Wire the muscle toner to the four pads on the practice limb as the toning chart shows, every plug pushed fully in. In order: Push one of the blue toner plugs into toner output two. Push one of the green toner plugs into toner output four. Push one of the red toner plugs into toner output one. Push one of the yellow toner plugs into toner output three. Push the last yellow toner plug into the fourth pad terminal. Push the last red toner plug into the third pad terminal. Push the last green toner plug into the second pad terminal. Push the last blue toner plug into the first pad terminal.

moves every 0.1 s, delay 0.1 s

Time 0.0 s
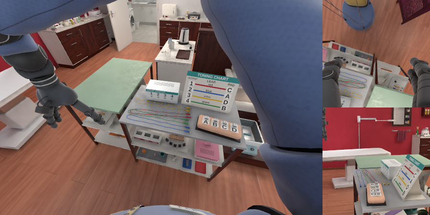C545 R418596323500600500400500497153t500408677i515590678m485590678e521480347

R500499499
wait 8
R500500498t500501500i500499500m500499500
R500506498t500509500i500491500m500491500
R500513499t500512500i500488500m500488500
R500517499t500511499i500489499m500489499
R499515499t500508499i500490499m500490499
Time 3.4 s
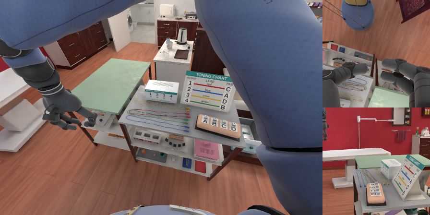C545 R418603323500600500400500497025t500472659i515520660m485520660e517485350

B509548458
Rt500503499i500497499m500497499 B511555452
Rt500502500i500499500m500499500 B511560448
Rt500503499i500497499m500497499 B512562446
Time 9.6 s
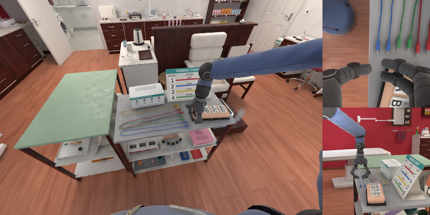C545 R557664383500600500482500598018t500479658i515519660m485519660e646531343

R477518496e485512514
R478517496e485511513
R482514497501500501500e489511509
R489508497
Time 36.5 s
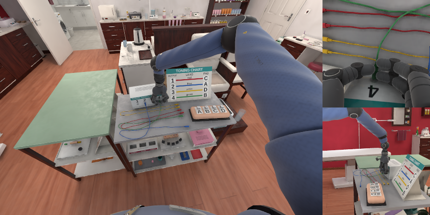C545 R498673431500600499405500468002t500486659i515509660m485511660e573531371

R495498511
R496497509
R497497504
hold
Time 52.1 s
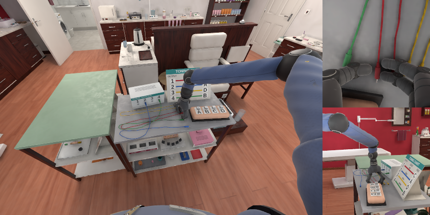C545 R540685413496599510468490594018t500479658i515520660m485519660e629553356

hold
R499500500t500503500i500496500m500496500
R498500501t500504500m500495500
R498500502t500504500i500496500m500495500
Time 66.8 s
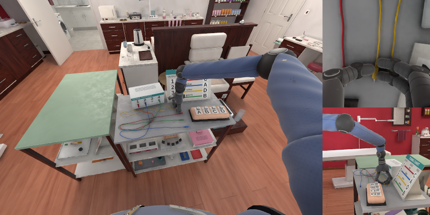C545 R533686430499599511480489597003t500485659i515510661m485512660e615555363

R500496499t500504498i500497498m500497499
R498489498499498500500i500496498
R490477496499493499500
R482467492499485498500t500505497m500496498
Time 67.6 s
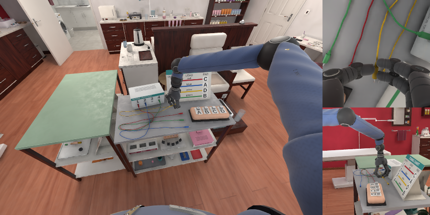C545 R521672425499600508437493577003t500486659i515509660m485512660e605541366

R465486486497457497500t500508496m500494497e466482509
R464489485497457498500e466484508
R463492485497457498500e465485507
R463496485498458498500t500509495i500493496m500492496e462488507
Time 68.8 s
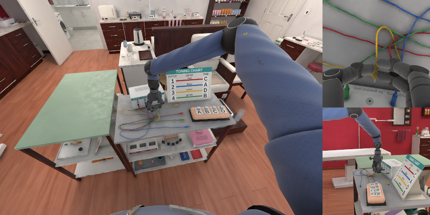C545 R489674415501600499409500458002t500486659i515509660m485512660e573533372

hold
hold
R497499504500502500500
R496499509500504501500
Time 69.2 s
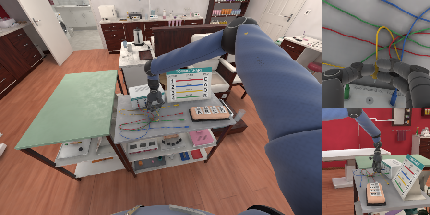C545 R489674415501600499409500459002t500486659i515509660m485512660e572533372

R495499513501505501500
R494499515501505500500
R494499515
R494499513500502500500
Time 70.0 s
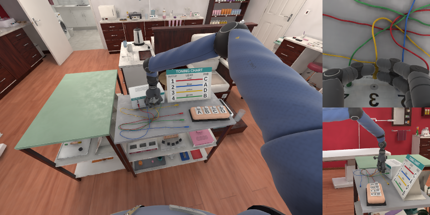C545 R485674426499600500406499466002t500486659i515509660m485512660e567536373

R497499506
R497499505
R498499503
hold
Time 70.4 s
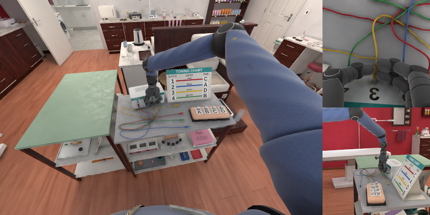C545 R484674429500600500406499466002t500486659i515509661m485512660e565537373

R499498501
hold
hold
R498499502t500512493i500490494m500490495
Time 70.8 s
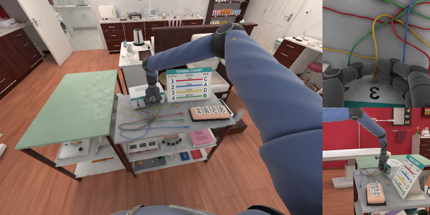C545 R484674429499600500406499466002t500486659i515509661m485512660e565537373

R497499504t500514491i500488493m500488494
R497498505t500515491
R497498506
R497498507
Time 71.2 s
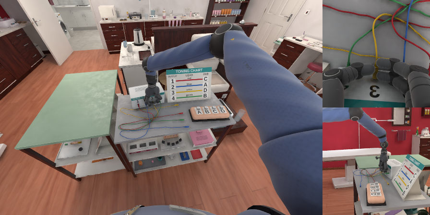C545 R484674431500600500406500466002t500486659i515509661m485512660e563538373

R496498508
Ri500487493m500487493
hold
hold
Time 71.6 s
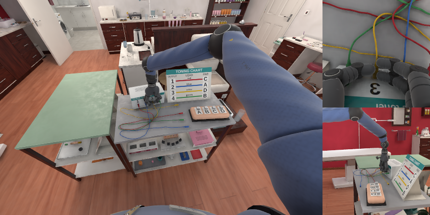C545 R483674432499600500406499465002t500486659i515509661m485512661e562538374

R498499502t500513491i500489493m500489493
R499499499t500505495i500498496m500496496
Rt500496499i500507499m500505499
R499497499t500493501i500510500m500508500
R499491499t500492501i500511501m500509501
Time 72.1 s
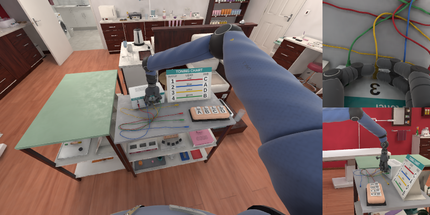C545 R484674432499600500406499466005t500485658i515512659m485513659e564538373

R501482498i500506501m500508501
R513471495t500498499i500502500
R528465491499504500500m500502500e529477495
R536473489499519500500m500499500e537487495
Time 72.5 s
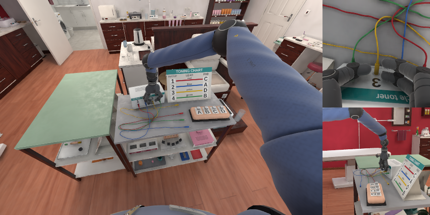C545 R486668431500600501406500466020t500478659i515520660m485522660e567533372

R538484491499535500500m500498500e539503496
R536493494499543499500e535513497
R534496497499545499500e533515496
R532497500499545499500m500499500e529515496
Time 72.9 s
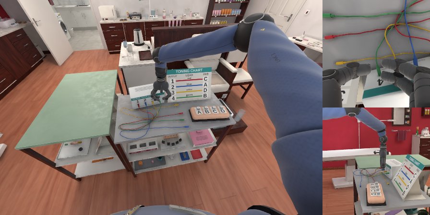C545 R502660428499600500400499509020t500478658i515520660m485521660e585531370

R533497501499545500500e530516495
R533498504499546500500e527516495
R533501506499546499500e521510495
R532502510500545499500e514503496
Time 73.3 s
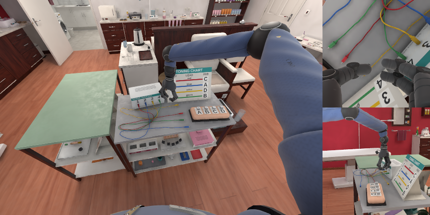C545 R518660430499600499435500576019t500478658i515520660m485520660e601537367

R530504511500541499500e514506496
R525512510500528500500e511516498
R518519508500513500500e505518500
R509515504
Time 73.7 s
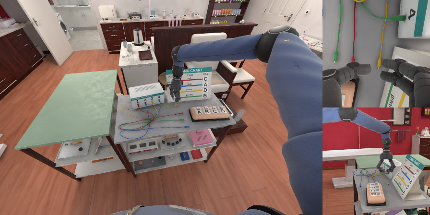C545 R530664435499600499480501598019t500478658i515520660m485520660e606541366

hold
R499498499
hold
hold
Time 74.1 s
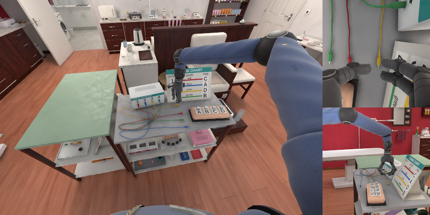C545 R532666436500600499481501598019t500478658i515520660m485520660e606541366

hold
R499507499503500500500
R499517499507500501500
R500527500512500502500
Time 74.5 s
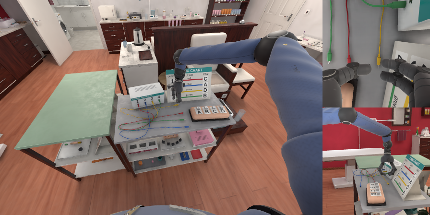C545 R532669436499600502481498598019t500478658i515520660m485520660e609544365

R500532500515500502500
R500530499512500502500e516520494
R499524500507500501500
R498514501
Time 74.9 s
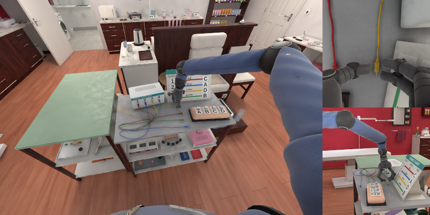C545 R532682437497598519481481596019t500478658i515520660m485520660e614551363

R498508499
R499503496498500500500
R501501493495500500500
R501500492493500499500t500500501
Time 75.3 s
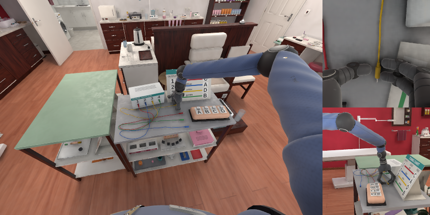C545 R532685436497598518481482596019t500479658i515520660m485520660e614553363

R500500493491500498500
R499500493489500498500
R500501493490500498500
R500502494494500498500
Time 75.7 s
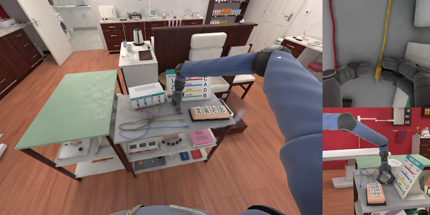C545 R532686433499600504481496598018t500479658i515520660m485520660e608553366

R500502496
R500502498499500500500
R500502498
Rt500499501
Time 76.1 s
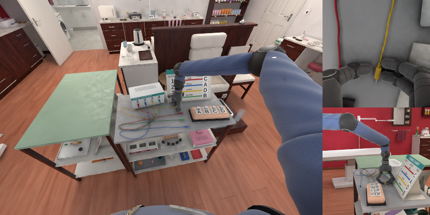C545 R533686433500600500481500598018t500480658i515519660m485519660e606554366

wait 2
R499500499t500504501i500496501m500496501e495500503
R498498501
R497498502t500504500i500495500m500495500
R498498502t500504500i500495500m500495500
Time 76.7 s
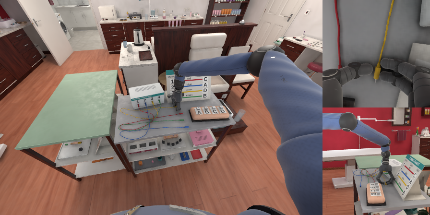C545 R532687433500600500481500598013t500482659i515517660m485517660e605554366

R499498502i500495500m500495500
Rt500504500i500495500m500495500
Rt500500499i500499499m500499499
Rt500504497i500496498m500496498
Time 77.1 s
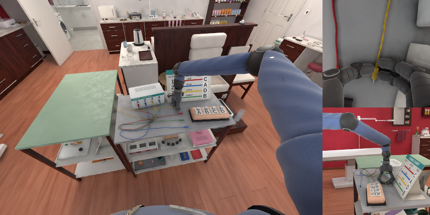C545 R532687434500600500481500598005t500485659i515512661m485512661e605554367

Rt500508495i500493496m500493496
R499497499t500510494i500491495m500491495
R499492499m500492496
R500485498i500492496
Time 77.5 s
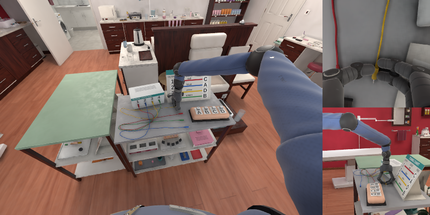C545 R532686434500600500481500598003t500486658i515511660m485511660e605553366

R509470496
R520458494502502500500e524473490
R528459491508508502500e542471481
R530467489514515504500e557482472
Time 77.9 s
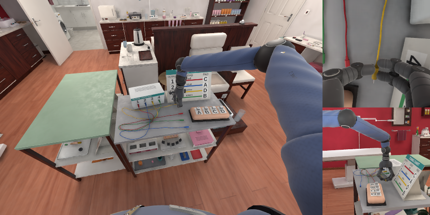C545 R537675432500600502482498598003t500486658i515511660m485512660e612546364

R531474488516518507500e565495465
R528478489515518510500e565504461
R527481490515517512500e562509458
R527484491515517513500e560512454
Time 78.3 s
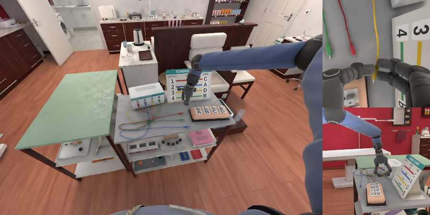C545 R550662429492596527511474596003t500486658i515511660m485512660e644541346

R527486490514516515500
R528487490513515516500
R529489490512514517500
R530491490512514519500
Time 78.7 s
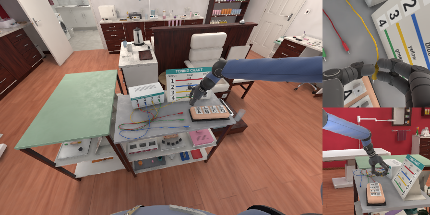C545 R562656426481585548540462583003t500486658i515511660m485512660e668548324

R531492489513514520500e548523435
R534493489514514521500
R535493488515514522500
R538495487516514523500
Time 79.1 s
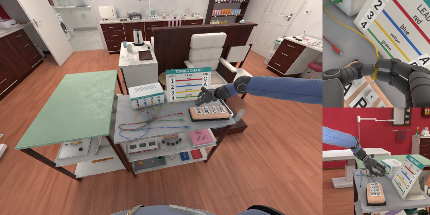C545 R576652423471568567567465565002t500486658i515510660m485512660e685558297

R539494488517514522500
R538494488518514521500
R536493488519513519500e510516466
R535493489520513516500e504517481
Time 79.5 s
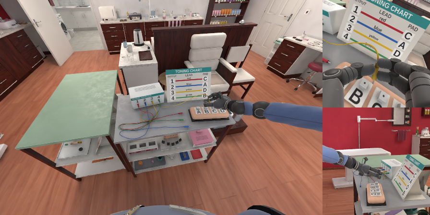C545 R592649419470541586588478541002t500486658i515510660m485511660e693565277

R534492490521514513500e499522494
R532493489521515511500e495526505
R535490488519514508500e495523506
R539488489516513505500e497517502
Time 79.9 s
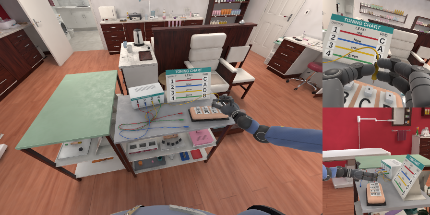C545 R607646415484512598598488518002t500486658i515510660m485511660e693573275

R532493500511508502500e496512506
R519503514
R508505516
R501503508501501500500
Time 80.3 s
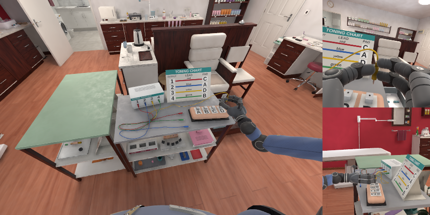C545 R619644418492500600599490508002t500486658i515510660m485511660e692576277

hold
R499498498
hold
hold
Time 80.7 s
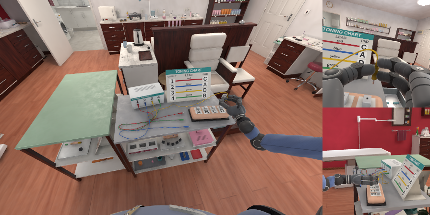C545 R620644418493500600599490507002t500486658i515510660m485511660e691576277

hold
hold
hold
hold
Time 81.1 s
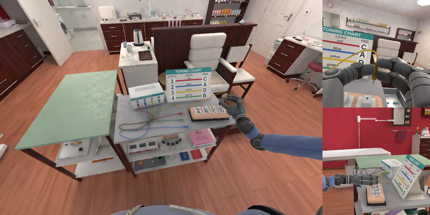C545 R620645418493500600599490507002t500486658i515510660m485511660e691576277

hold
R496508500502500500500
R494517502503500499500
R493522503503500499500
R495521502503501499500
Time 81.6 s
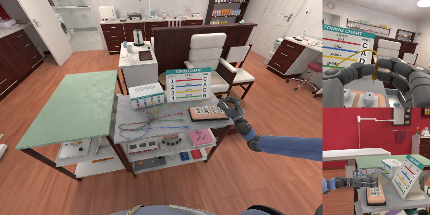C545 R619650419493497600599489507002t500486658i515510660m485511660e690580281

R496513500
R498504499
hold
hold
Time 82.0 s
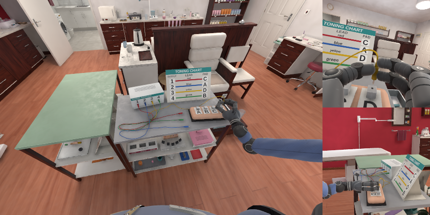C545 R618655419494495600599488506002t500486658i515510660m485511660e687585284

hold
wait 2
R499501498500500501500
R499503497
R499504497
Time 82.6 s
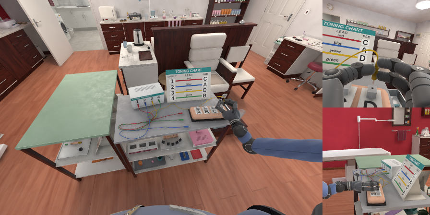C545 R618656419494495600599489506002t500486658i515510660m485511660e687586285

R499505498500499500500
R499505498
R499504499
R499502499
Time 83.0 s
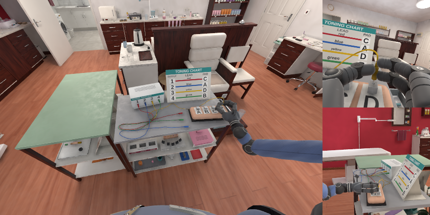C545 R618658419493495600599490507002t500486658i515510660m485511660e686587285

hold
R499503498
hold
hold
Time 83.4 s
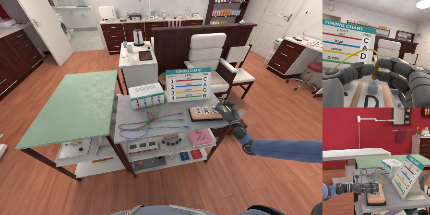C545 R618658419493495600599490507003t500486658i515511660m485512660e686587285

hold
R499498499
R499493499
R499489499
R499488499
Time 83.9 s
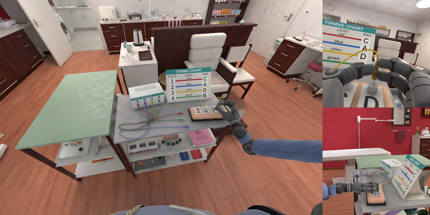C545 R618657419493496600599490507002t500486658i515510660m485511660e686586284

R499491498
hold
hold
hold
R499501500
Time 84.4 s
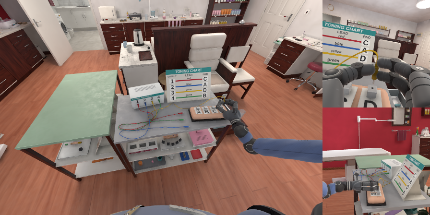C545 R618655419493495600599490507002t500486658i515510660m485511660e687585283

R499504500501500501500
R499506500
R499506499500501501500
R499505499
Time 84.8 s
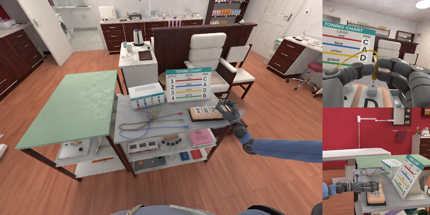C545 R618657419493495600599491506002t500486658i515510660m485511660e686587285

R499504499
R499502499
R499501499
R499501499
